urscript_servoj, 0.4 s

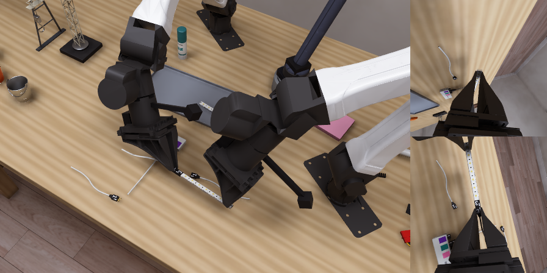R joints 42 34 85 31 66 102, 381 133 80, 8 61 -79, 78 45 43, 10. L joints 20 -24 137 38 94 -45, 313 253 81, 49 -10 -87, 80 46 39, 9. Camera 505 520 741, -26 -52 -81, -91 42 2
servoj([0.7310, 0.5947, 1.4769, 0.5328, 1.1586, 1.7773]) # right
rq_move(222) # right
servoj([0.3576, -0.4161, 2.3843, 0.6603, 1.6489, -0.7779]) # left
rq_move(223) # left

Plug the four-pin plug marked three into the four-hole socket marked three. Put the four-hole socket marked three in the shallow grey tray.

servoj([0.7310, 0.5936, 1.4769, 0.5328, 1.1586, 1.7771]) # right
rq_move(154) # right
rq_move(255) # left
